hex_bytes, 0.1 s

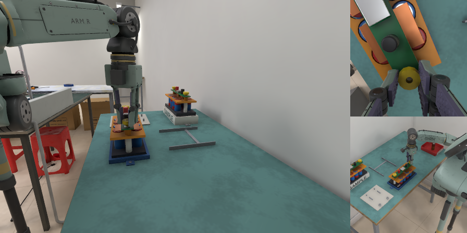R -135 156 484, 0 100 0, 99 0 -16, 25. Camera 284, 1 29 96, 100 -2 0

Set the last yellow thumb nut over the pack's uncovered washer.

7FF7FF80D7FE7FE544B45
